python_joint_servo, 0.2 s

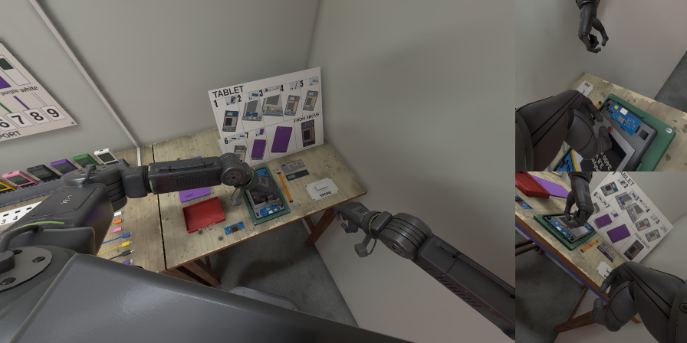R joints 12 60 -45 126 32 -49 26, 398 -176 63, 4 3 -100, 83 56 5, 3, tips 14 28 90, 15 51 92, 5 36 62, -8 34 56, -18 32 50. L joints 47 42 -78 102 66 -41 -17, 438 55 34, 2 -4 -100, -31 95 -4, 2, tips 14 -29 91, 15 -50 92, 5 -37 62, -8 -34 55, -18 -33 49. Torso joints 781. Base. Head 13 54. Camera 124 16 641, 57 13 -81, 22 -97 0
right.servo_j([0.211, 1.042, -0.794, 2.206, 0.550, -0.852, 0.460])
right.gripper.move(0.003)
right.move_thumb(0.014, 0.028, 0.090)
right.move_index(0.015, 0.051, 0.092)
right.move_middle(0.005, 0.036, 0.062)
right.move_ring(-0.008, 0.034, 0.056)
right.move_little(-0.018, 0.032, 0.050)
left.servo_j([0.815, 0.727, -1.360, 1.786, 1.151, -0.721, -0.302])
left.gripper.move(0.002)
left.move_thumb(0.014, -0.029, 0.091)
left.move_index(0.015, -0.050, 0.092)
left.move_middle(0.005, -0.037, 0.062)
left.move_ring(-0.008, -0.034, 0.055)
left.move_little(-0.018, -0.033, 0.049)
torso.move(0.781)
base.move(0.000, 0.000, 0.000)
head.move(0.225, 0.950)

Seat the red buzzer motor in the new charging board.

left.servo_j([0.812, 0.725, -1.362, 1.781, 1.150, -0.716, -0.306])
left.gripper.move(0.003)
left.move_ring(-0.008, -0.033, 0.055)
left.move_little(-0.017, -0.033, 0.050)
